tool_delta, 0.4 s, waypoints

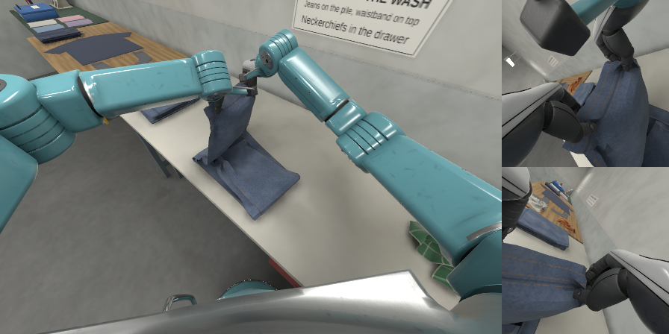R -5 316 584, -9 97 22, -34 -24 91, 1, tips 19 40 123, 21 58 125, 5 55 124. L -108 316 479, -8 97 23, 32 24 -92, 0, tips 18 -40 124, 16 -58 126, 4 -51 123. Base. Head -8 52. Camera 1388, 0 79 62, 100 0 0

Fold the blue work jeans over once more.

R500500499500500500499t500525488i499483493m500493496 L500500499500500500500t501472487i504522490m500506497 B500500500
